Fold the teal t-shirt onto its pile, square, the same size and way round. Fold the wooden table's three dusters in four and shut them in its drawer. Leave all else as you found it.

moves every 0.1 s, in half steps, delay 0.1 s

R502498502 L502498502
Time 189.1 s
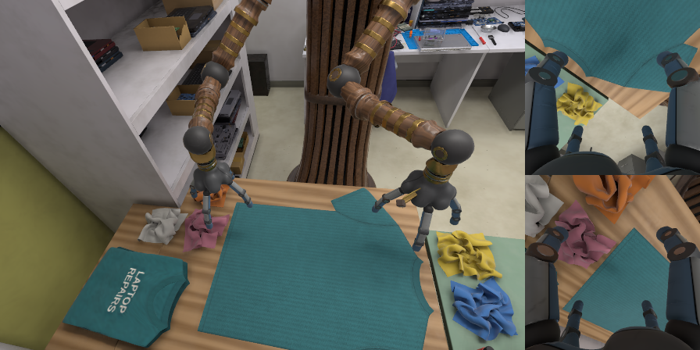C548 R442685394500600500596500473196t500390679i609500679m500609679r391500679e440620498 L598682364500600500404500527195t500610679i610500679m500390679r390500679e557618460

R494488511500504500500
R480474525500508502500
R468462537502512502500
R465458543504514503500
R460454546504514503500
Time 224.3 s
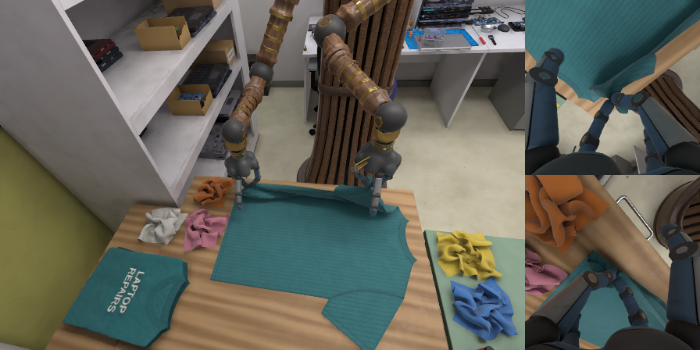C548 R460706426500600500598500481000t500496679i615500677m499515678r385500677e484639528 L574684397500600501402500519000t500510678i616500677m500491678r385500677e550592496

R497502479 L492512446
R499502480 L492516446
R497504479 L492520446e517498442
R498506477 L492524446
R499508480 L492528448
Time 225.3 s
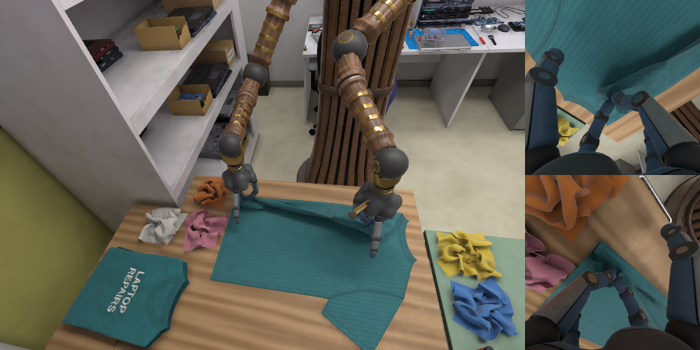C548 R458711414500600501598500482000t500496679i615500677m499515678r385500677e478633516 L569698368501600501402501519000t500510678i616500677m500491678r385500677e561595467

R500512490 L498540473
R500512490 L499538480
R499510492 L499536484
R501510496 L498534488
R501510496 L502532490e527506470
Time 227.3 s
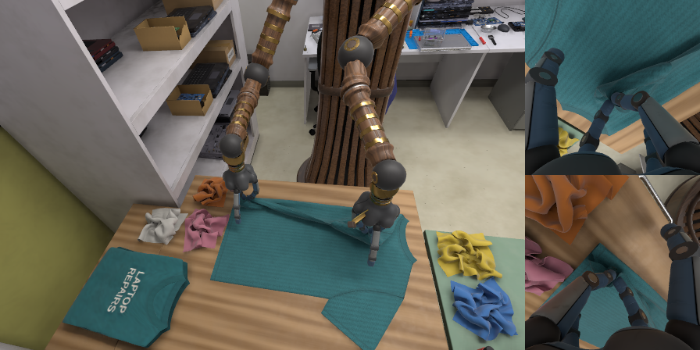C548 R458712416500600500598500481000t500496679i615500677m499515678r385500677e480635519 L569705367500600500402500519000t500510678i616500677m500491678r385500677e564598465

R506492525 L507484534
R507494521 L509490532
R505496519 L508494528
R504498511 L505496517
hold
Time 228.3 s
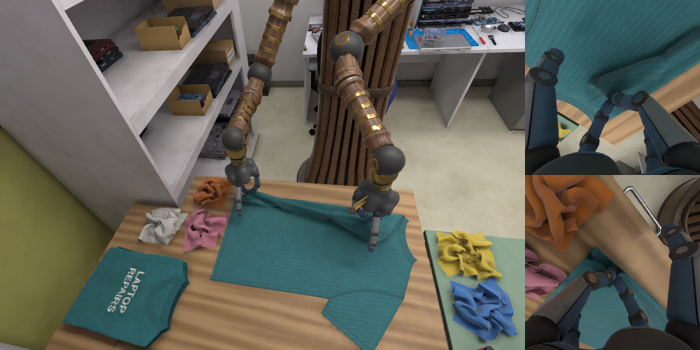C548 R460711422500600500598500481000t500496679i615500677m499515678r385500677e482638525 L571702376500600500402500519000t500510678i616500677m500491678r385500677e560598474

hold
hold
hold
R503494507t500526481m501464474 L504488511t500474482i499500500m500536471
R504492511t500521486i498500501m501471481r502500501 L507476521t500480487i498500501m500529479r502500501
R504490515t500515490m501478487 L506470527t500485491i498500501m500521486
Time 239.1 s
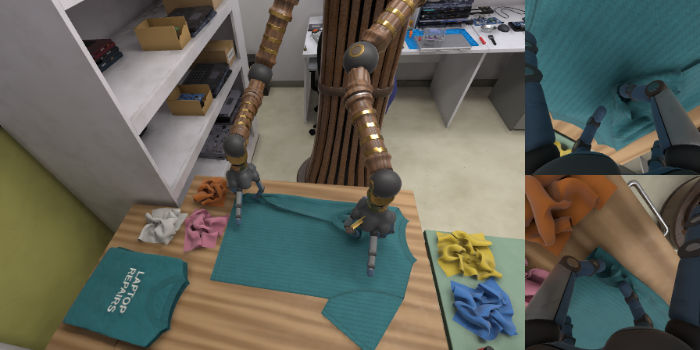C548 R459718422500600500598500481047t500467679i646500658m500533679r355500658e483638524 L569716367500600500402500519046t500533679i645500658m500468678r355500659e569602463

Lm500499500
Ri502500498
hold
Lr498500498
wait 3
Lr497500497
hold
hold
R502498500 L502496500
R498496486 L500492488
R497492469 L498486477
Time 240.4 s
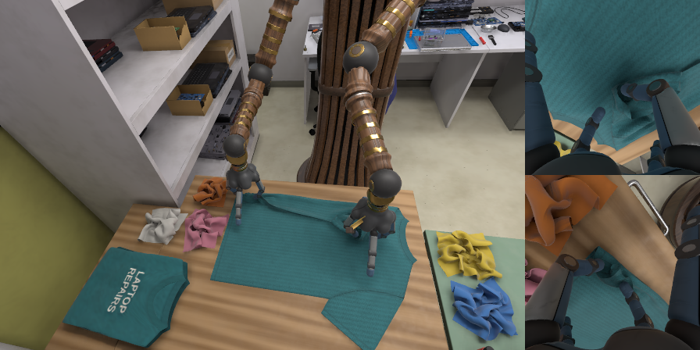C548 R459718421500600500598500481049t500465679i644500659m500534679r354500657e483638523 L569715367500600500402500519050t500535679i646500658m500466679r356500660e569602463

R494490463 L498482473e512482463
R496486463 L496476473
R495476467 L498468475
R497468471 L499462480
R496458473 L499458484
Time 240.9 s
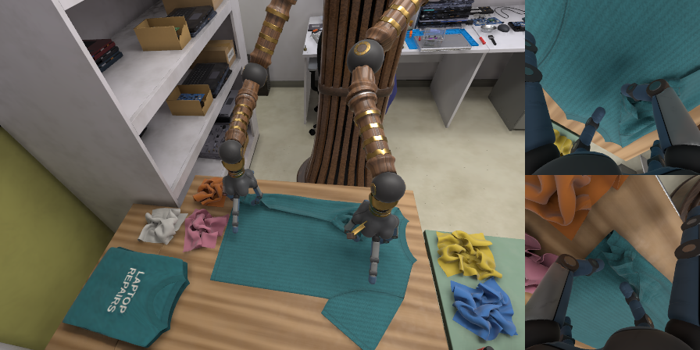C548 R457714411500600501598500482050t500465679i644500659m500534679r354500657e477632514 L567709359500600500402500519050t500535679i646500658m500466679r356500660e570598456

R498452475 L498454486
R499446482 L500454488
R500442486 L499454492
R499444492 L501454494e491476491
R500452498 L502460498e491478491
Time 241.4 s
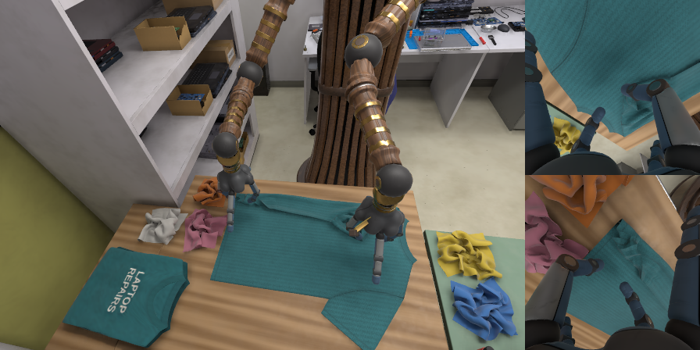C548 R456700405500600500598500481050t500465679i644500659m500534679r354500657e473628509 L566697355500600500402500519050t500535679i646500658m500466679r356500660e568593455

R502470500 L504476503
L502492502
hold
hold
hold
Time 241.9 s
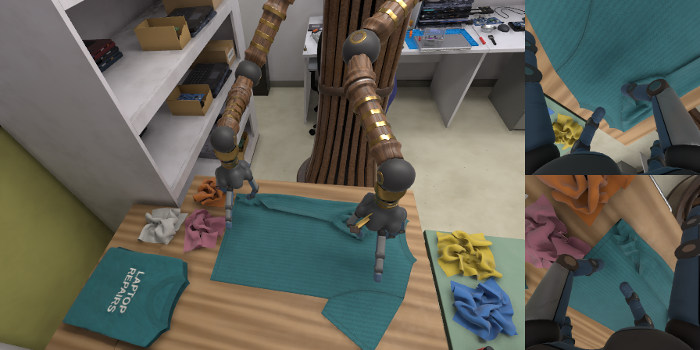C548 R456696405500600500598500481050t500465679i644500659m500534679r354500657e472627508 L566693355500600500402500519050t500535679i646500658m500466679r356500660e566590455

R502496502
R502494502
R502494502 L503496505
hold
hold
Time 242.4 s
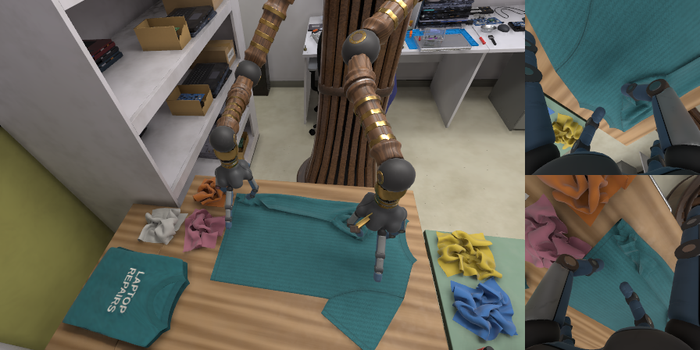C548 R456695405500600500598500481050t500465679i644500659m500534679r354500657e472627508 L567693355500600500402500519050t500535679i646500658m500466679r356500660e566590455

hold
Le511510492
L504498501e521528497
Le526540500
Re491494494 L504500503e528542501
Le530540501
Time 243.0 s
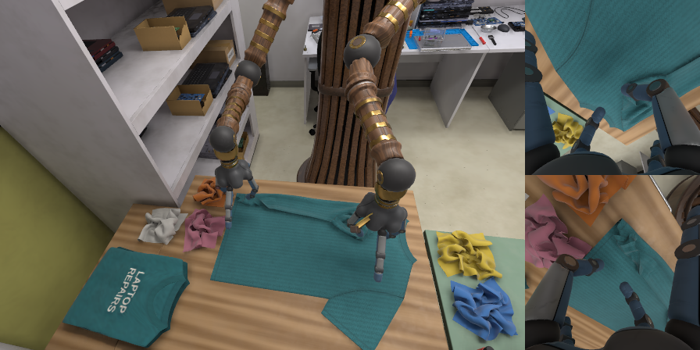C548 R456695405500600500598500482050t500465679i644500659m500534679r354500657e472627508 L567693355500600500402500519050t500535679i646500658m500466679r356500660e568595457

Le533538497
Le535536496
Le535532494
Le534530493
Le534528491
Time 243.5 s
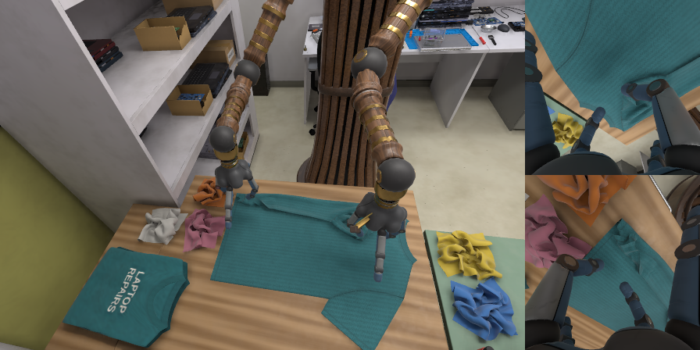C548 R456695405500600500598500481050t500465679i644500659m500534679r354500657e471626509 L567693355501600500402501519050t500535679i646500658m500466679r356500660e576606459

Le536526490
Le536524490
Le536522488
Le535520485
Le535516485
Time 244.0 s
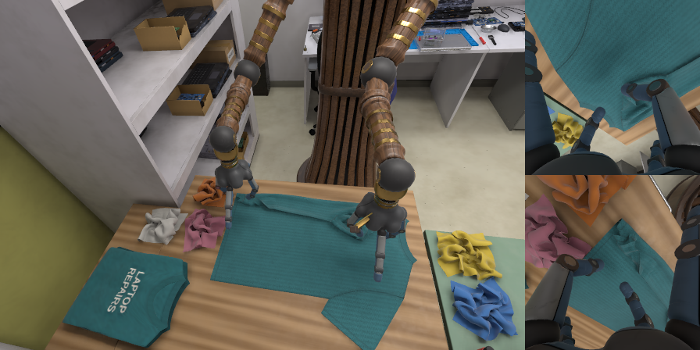C548 R456695405500600500598500481050t500465679i644500659m500534679r354500657e471626509 L567693355501600500402501519050t500535679i646500658m500466679r356500660e585615458

Le535514485
Le535512483
Le533512483
Le533510483
Le531508483
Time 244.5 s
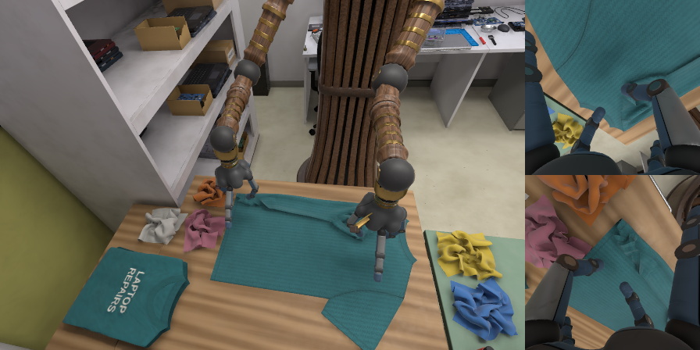C548 R456695405500600500598500481050t500465679i644500659m500534679r354500657e471626509 L567693355501600500402501519050t500535679i646500658m500466679r356500660e595620456

Le523502483
hold
hold
hold
hold
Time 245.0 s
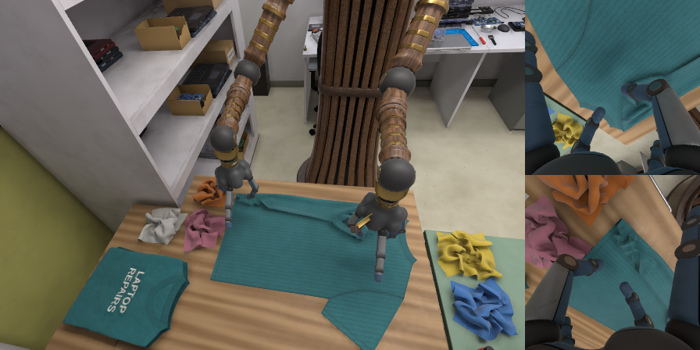C548 R456695405500600500598500481050t500465679i644500659m500534679r354500657e471626509 L567693355500600500402500519050t500535679i646500658m500466679r356500660e600622455

L502496500
L503494496
L505490493498498502500e506496487
L506486491496498501500e512498486
L506484487496498501500e512496486
L506482485494498501500e513494484
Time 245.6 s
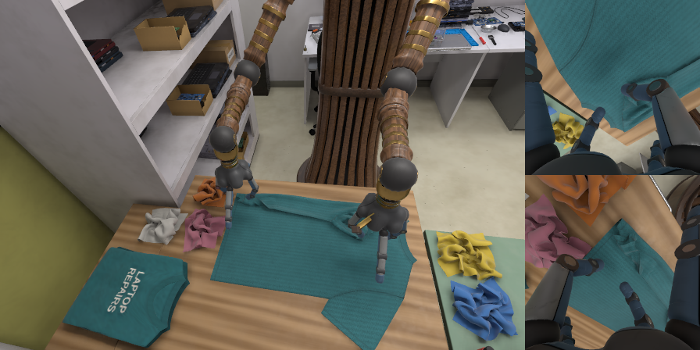C548 R456695405500600500598500482050t500465679i644500659m500534679r354500657e471627509 L567691353500600498402500518050t500535679i646500658m500466679r356500660e601623454

L505482485494498501500e515494482
L507480483494498501500e517494481
L507478481494498501500e519496481
L507476481494498501500e524496479
L507476483494498501500e526496480
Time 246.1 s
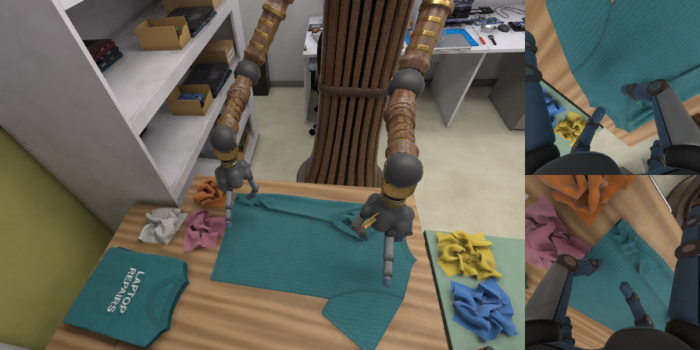C548 R456695405500600500598500481050t500465679i644500659m500534679r354500657e471626509 L568686348499600493401500516050t500535679i646500658m500466679r356500660e606623451

L506478487494500501500e527498482
L506482491493500503500e529500484
L503484492493498503500e529500484
L503486496494498501500e531498483
L504490501496500501500e533498483
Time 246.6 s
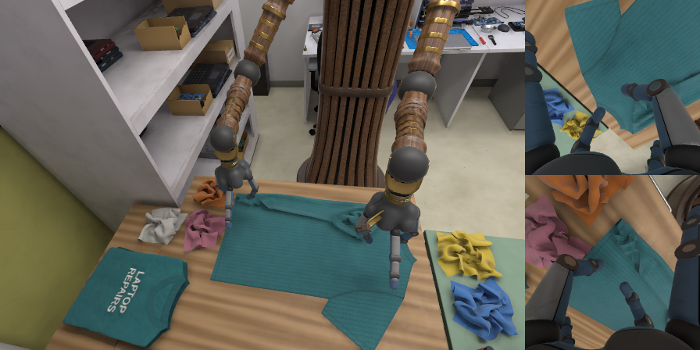C548 R456695405500600500598500481050t500465679i644500659m500534679r354500657e471627509 L568681344498599486401500515050t500535679i646500658m500466679r356500660e614624447

L503494505e533500485
L502500511e532500487
L501506516e534500489
L500510522500502500500e534502491
L502514527502502500500e534502493
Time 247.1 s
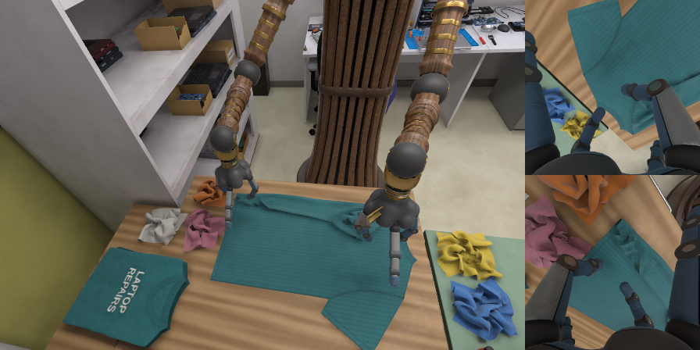C548 R456695405500600500598500481050t500465679i644500659m500534679r354500657e471627509 L568680345498599484401501515050t500535679i646500658m500466679r356500660e624625445

L503518531e534502493
L503520533504502501500e533500495
L504524539506502501500e531502495
L504526541506502501500e529502497
L503528543508502501500e527502498
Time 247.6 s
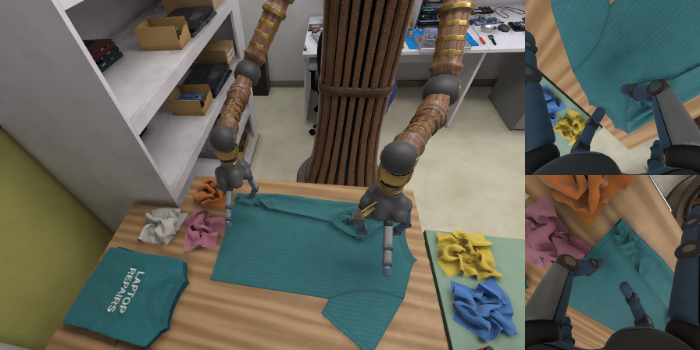C548 R456695405500600500598500481050t500465679i644500659m500534679r354500657e471626509 L568686354498599487401501516050t500535679i646500658m500466679r356500660e634628445

L505528543508502499500e525500498
L505528543508502499500e523500498
L505526543508502499500e520500499
L507526544508500499500e518500499
L506524539508500499500e516500499
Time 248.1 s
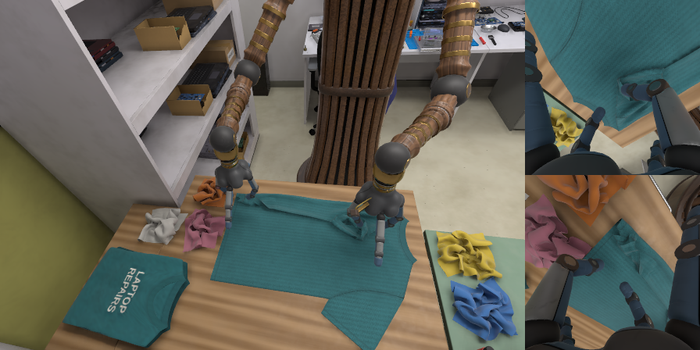C548 R456695405500600500598500481050t500465679i644500659m500534679r354500657e471626509 L569694366499600493402501518050t500535679i646500658m500466679r356500660e641630447

L506520535e514500498
L505516531506502501500e512500498
L506514527506500501500e507498497
L505512521504500499500e505496497
L504506515e501496494
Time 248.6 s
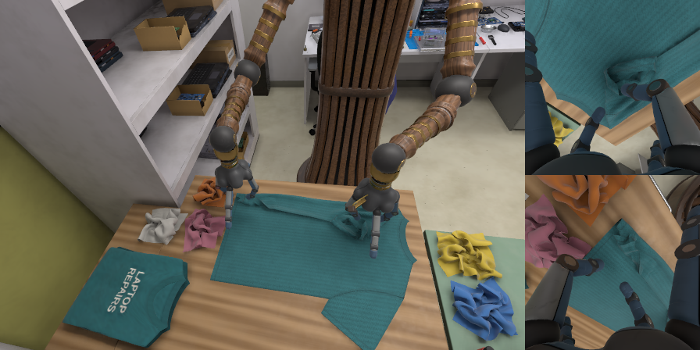C548 R456695405500600500598500481050t500465679i644500659m500534679r354500657e471626509 L570700375500600498402500518050t500535679i646500658m500466679r356500660e646631449

L505502509502500500500
L503500505
hold
hold
hold
R509504522t500506500i502500498m500494500 L504506501
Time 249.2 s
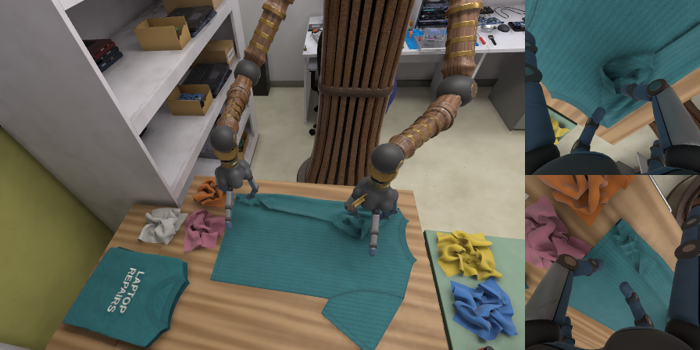C548 R456695405500600500598500481050t500465679i644500659m500534679r354500657e471626509 L570701377500600500402500518050t500535679i646500658m500466679r356500660e647631449

R515512543 L504514501
R518518553t500506500m500494500 L502518502
R520524554t500503499i502500498m500495498r502500502 L502520502
R520532552t500503499i500500499m500496498r504500504 L504522503
R519538548t500501500i504500496m501500500r499500500 L504524503
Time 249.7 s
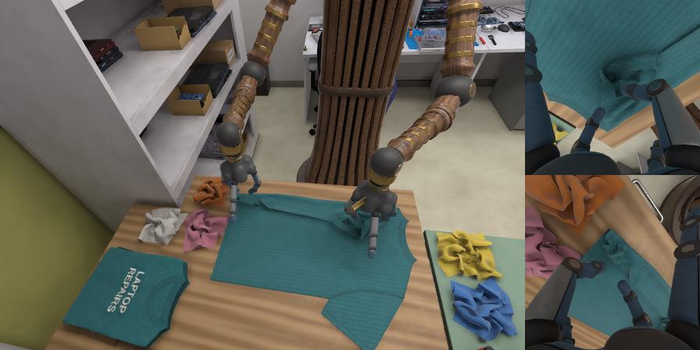C548 R460699415500600500598500481036t500472679i643500660m500528679r354500658e476633519 L570706377500600500402500518050t500535679i646500658m500466679r356500660e646631449

R518540541m500501501 L502526502
R517544535i505500496m500501501 L502526502
R514548529i505500496 L502522502
R513550522 L502522502
R512548516i501500499 L502520502
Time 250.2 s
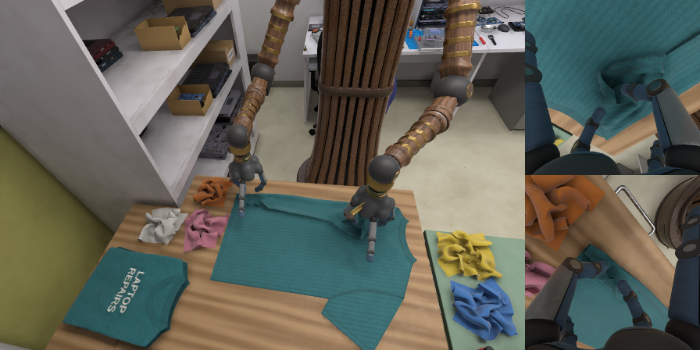C548 R464712425500600500598500482035t500473679i645500659m500527679r355500659e486640528 L570713377500600500402500518050t500535679i646500658m500466679r356500660e645632450

R508542511i501500499 L504516503500500500500
R507524507
Ri502500498
hold
hold
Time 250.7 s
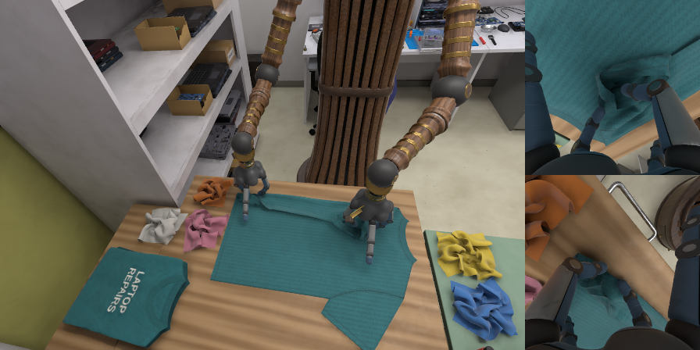C548 R465721428500600500598500482035t500473679i644500659m500527679r355500659e490642529 L571716377500600500402500518050t500535679i646500658m500466679r356500660e644632451

Ri503500497 Lt500499500r498500498
Lt500494500m500504500
hold
Lt500494499m500504500r497500497
Lt500494500m500505500
Lt500495500
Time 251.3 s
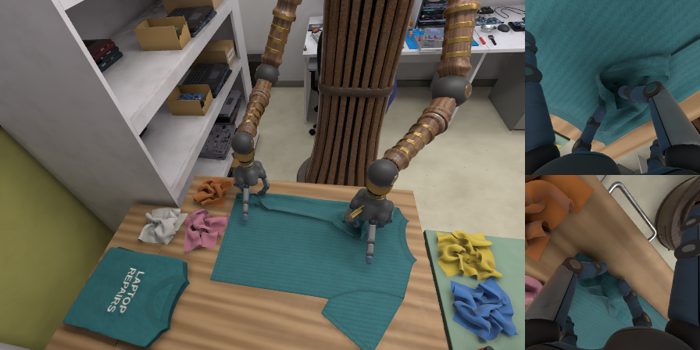C548 R465721428500600500598500481035t500473679i644500660m500527679r355500659e490642529 L571716377500600500402500518039t500528679i646500658m500470679r358500661e644632451

Lt500495500m500505500
Lt500495500m500505500
Lt500495500m500505500
Lt500495500m500505500
Lt500495500m500505500
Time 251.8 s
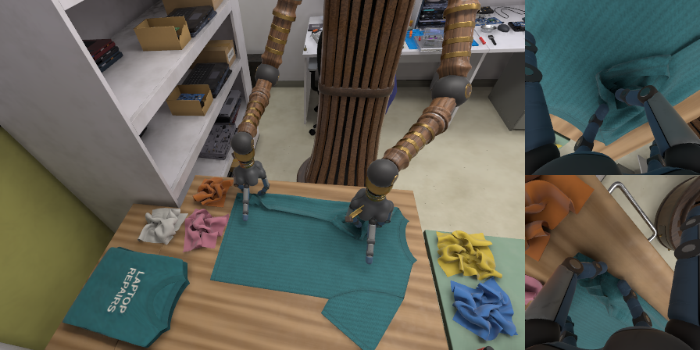C548 R465721428500600500598500481035t500473679i644500660m500527679r355500659e490642529 L571716377500600500402500518024t500520679i646500658m500477679r358500661e644632451

Lt500495500m500505500
Lt500495500m500505500
Lt500494500m500506500
Lt500494500m500506500
Lt500494500m500506500
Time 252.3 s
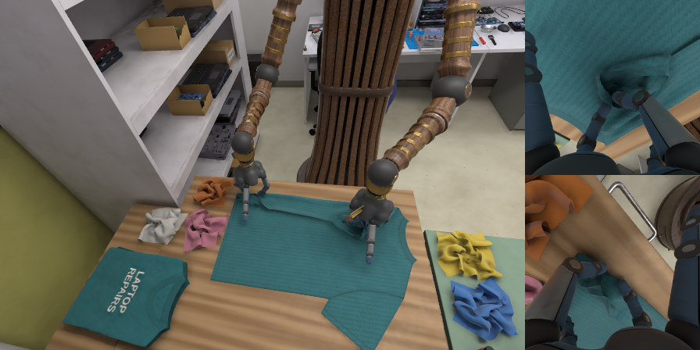C548 R465721428500600500598500481035t500473679i644500660m500527679r355500659e490642529 L571716377500600500402500518008t500512679i646500658m500484679r358500661e644632451

Lt500494499m500506499
Lt500493500m500506499
Lt500494500m500507499
Lm500509500
Lt500493497i500500501m500509495
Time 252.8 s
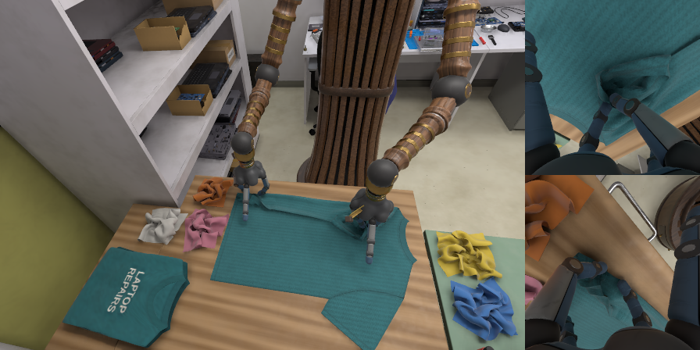C548 R465721428500600500598500481035t500473679i644500660m500527679r355500659e490642529 L571716377500600500402500518000t500506682i646500658m500487682r358500661e644632451

Lt500487494i495500504m500515491r499500499
Lt500483492i493500506m500519487r504500503
Li489500509r507500505
Li493500505r507500505
Li495500503r504500503
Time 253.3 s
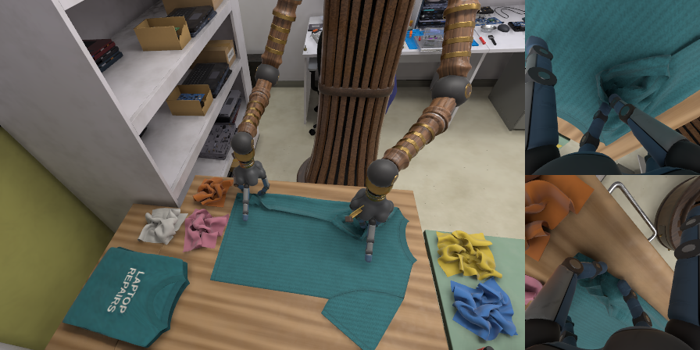C548 R465721428500600500598500481035t500473679i644500660m500527679r355500659e490642529 L571716377500600500402500518000t500504681i634500668m500486682r367500668e644632451

Li498500501r501500500
Li501500499r499500499
Lr499500499
Li504500497
hold
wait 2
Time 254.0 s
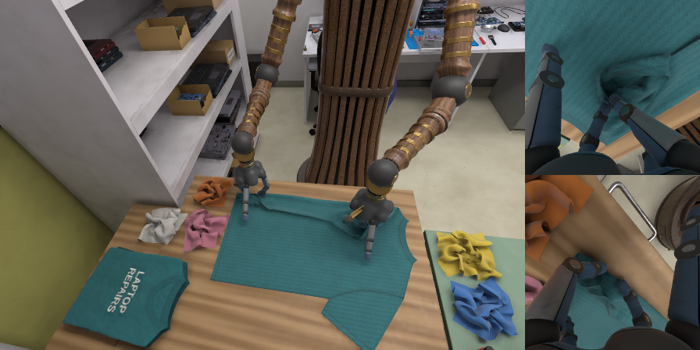C548 R465721428500600500598500481035t500473679i644500660m500527679r355500659e490642529 L571716377500600500402500518000t500504681i623500675m500486682r375500674e644632451

hold
Li506500496
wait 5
R501492496 L501494494
R498486489 L500488488e498484477
R497490483 L499486484
R497496479 L499486482
R496498475 L497486479
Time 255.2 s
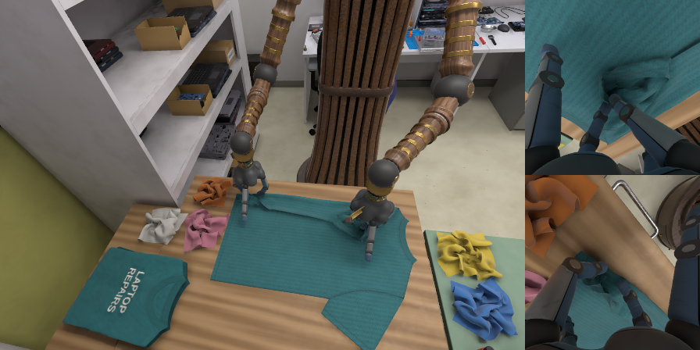C548 R465719425500600500598500481035t500473679i644500660m500527679r355500659e487640527 L570715375500600500402500518000t500504681i624500674m500486682r375500674e644630448

R495496471 L497486479
R495498471 L500488478
R495496471 L500490476
R495496469 L498494473
R495498469t500499500 L498496473
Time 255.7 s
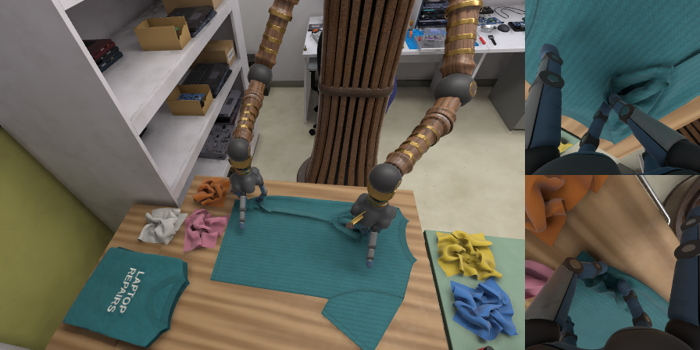C548 R463719417500600501598500481035t500473679i644500660m500527679r355500659e482636519 L569712368500600500402500518000t500504681i624500674m500486682r375500674e641626442

R495498469498500500500 L498498473
R495498469 L500498474
R493498468e480476460 L500500474
R495498471e482476461 L498502473
R494496473 L500500474
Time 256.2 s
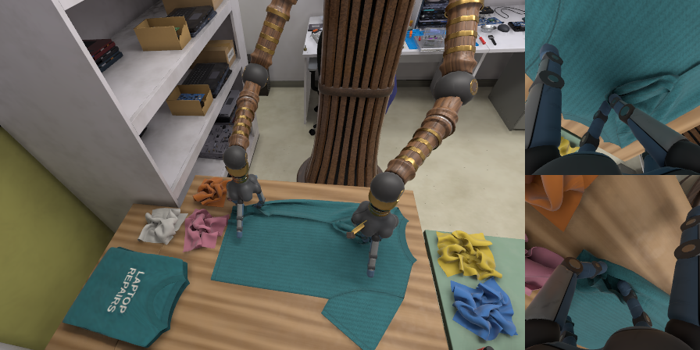C548 R461719408500600500598500482035t500473679i644500660m500527679r355500659e477631509 L568712360500600500402500518000t500504681i624500674m500486682r375500674e636621437

R494496473 L500502476
R496496473 L500502478
R498498477 L499504480
R495498479 L501504480
R499498482 L502504486
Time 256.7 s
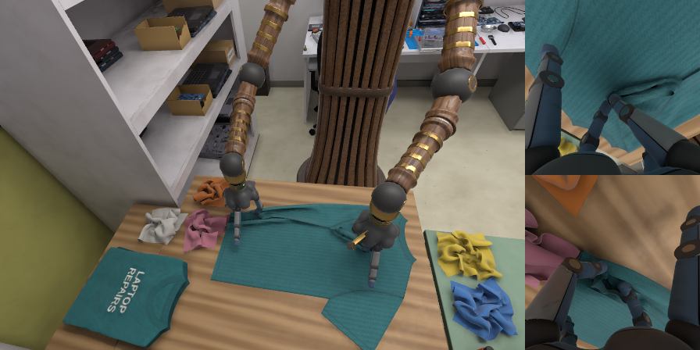C548 R459719400500600500598500482035t500473679i644500660m500527679r355500659e475626501 L567713353500600500402500518000t500504681i624500674m500486682r375500674e630615432

L503500492
R502496498
hold
hold
hold
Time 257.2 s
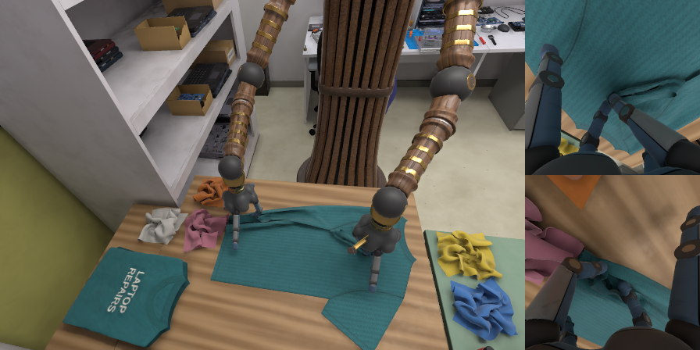C548 R458719397500600500598500481035t500473679i644500660m500527679r355500659e475624498 L567714351500600500402500518000t500504681i624500674m500486682r375500674e628613430

hold
R502500502
hold
hold
R502498502
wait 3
R504498511
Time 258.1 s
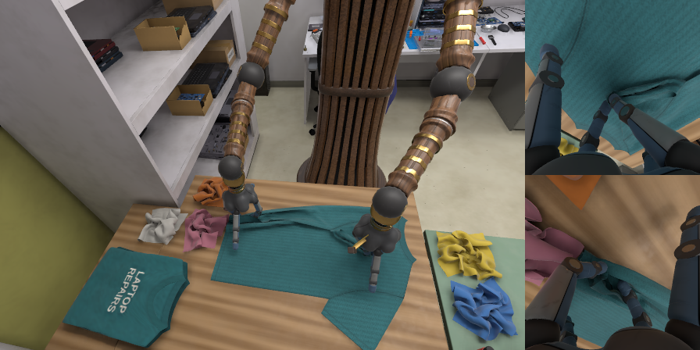C548 R458720397500600500598500482035t500473679i644500660m500527679r355500659e475624498 L567714351500600500402500518000t500504681i624500674m500486682r375500674e628613430

R507498521
R508500526
R507500530
R509500532
R509498532
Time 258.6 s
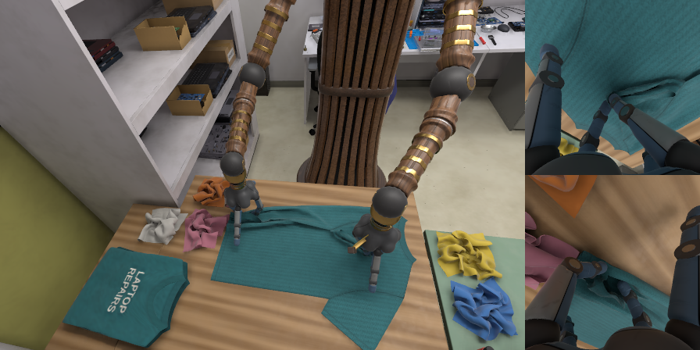C548 R459720402500600500598500482035t500473679i644500660m500527679r355500659e476628504 L567714351500600500402500518000t500504681i624500674m500486682r375500674e628613430

R511500534
R511500534
R512500536
R510498536
R510498536
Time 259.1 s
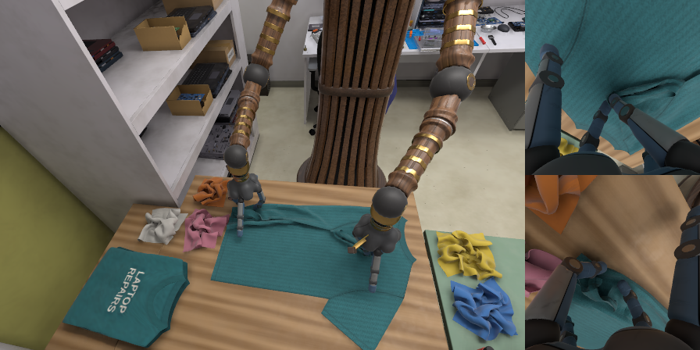C548 R461720411500600499598500482035t500472679i644500660m500527679r355500659e479634514 L567714351500600500402500518000t500504681i624500674m500486682r375500674e628613430

R508498536
R508498538e508510526
R510498536
R509498534
R511500534
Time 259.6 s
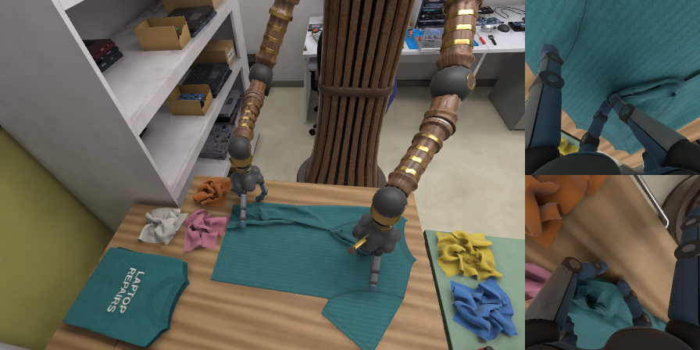C548 R464720420500600499598500481035t500472679i644500660m500527679r355500659e484638523 L567714351500600500402500518000t500504681i624500674m500486682r375500674e628613430

R509498532
R510498528
R506500525
R506500523
hold
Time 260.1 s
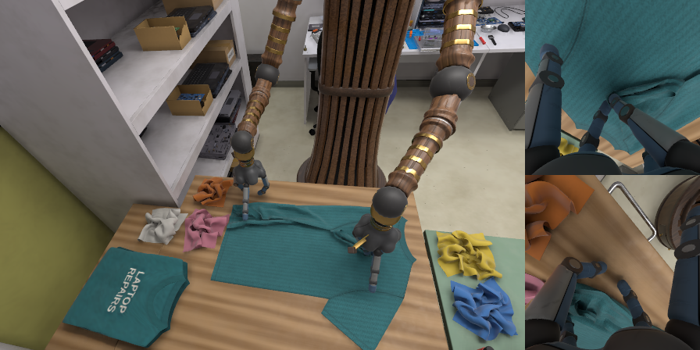C548 R466720428500600499598500482035t500472679i644500660m500527679r355500659e490642530 L567714351500600500402500518000t500504681i624500674m500486682r375500674e628613430

hold
R502496502
hold
hold
R503484507t500498500m500502500 Li503500498r496500498
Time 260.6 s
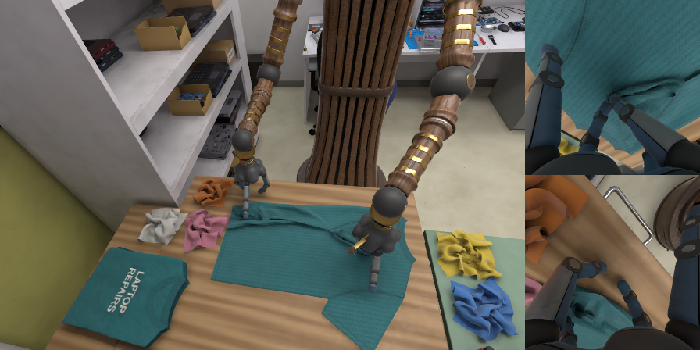C548 R466720430500600500598500482035t500472679i644500660m500527679r355500659e492643531 L567714351500600500402500518000t500504681i624500674m500486682r375500674e628613430

R504470511t500493500m500508500 Lt500495497i508500495m500513491r492500495
R506462513 Lt500514500i518500487m500495495r484500489
R504458511 Lt500527500i516500489m500482497r489500492
R505456507 Lt500530498i509500493m500478499
R503454505 Lt500517498i505500496m500483501r495500496
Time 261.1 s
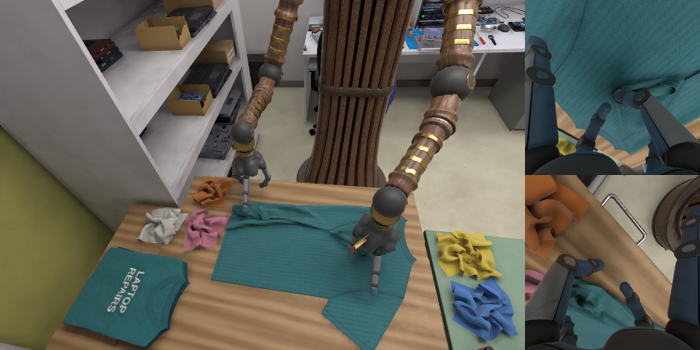C548 R467711432500600499598500482050t500466679i644500660m500534679r355500659e494644534 L567714351500600500402500518026t500523681i638500665m500477678r363500665e628613430

R502450498 Lt500507498i507500493r495500496
R505446495e469488489 Li507500494r495500496
R506442491 Lr495500495
R506442485 L502494502r496500496
R509444481500500500500 L500480498r495500496
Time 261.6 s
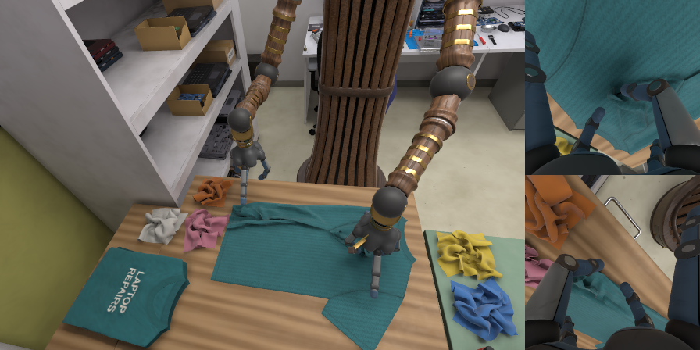C548 R467697430500600500598500481050t500466679i644500660m500535679r355500659e489642532 L567714351500600500402500518049t500534679i646500657m500465679r358500661e628613430

R507444479 L501466494r497500497
R508448477 L500454498r496500496e512488490
R506454475 L500448502r498500498
R506460473 L500442502
R503464470 L495440503
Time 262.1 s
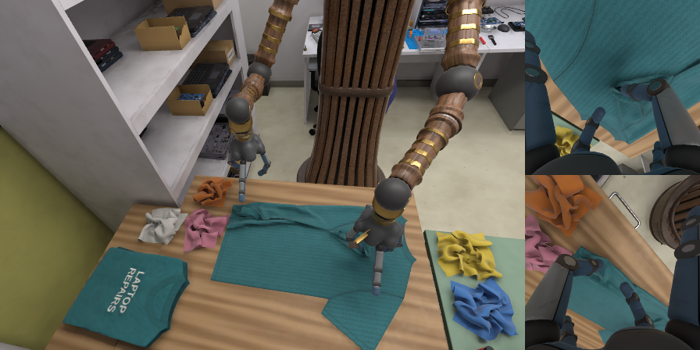C548 R468683423500600500598500481050t500465679i644500660m500535679r355500659e482638525 L566703350500600500402500518049t500534679i646500658m500465679r354500658e632612429

R501468466 L493440505
R500470462 L489438506
R499472457 L487438508
R499474455 L485440508e497480483
R499478457 L483444507
